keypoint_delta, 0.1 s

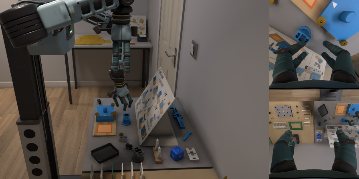R -41 280 806, 0 100 0, -7 0 100, 112, tips 19 -66 131, 19 66 131, -19 66 131, -19 -66 131. L -50 676 1212, 12 98 12, -67 -1 74, 43, tips 19 30 131, 19 -29 131, -19 -29 131, -19 30 131. Base. Camera 1572, 1 43 90, 100 -2 0

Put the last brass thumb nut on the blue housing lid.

R500500500 L531502445479501494509499515t500500500i500500500m500500500r500500500 B500500500
